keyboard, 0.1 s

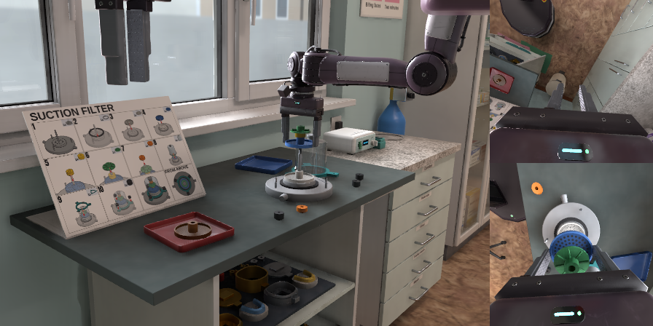R 157 286 1362, 0 100 0, -83 0 56, 82. L -122 40 533, 0 100 0, -37 0 -93, 30. Base. Camera 438, 0 25 97, 100 -1 0

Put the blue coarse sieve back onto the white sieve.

R> f5 x11
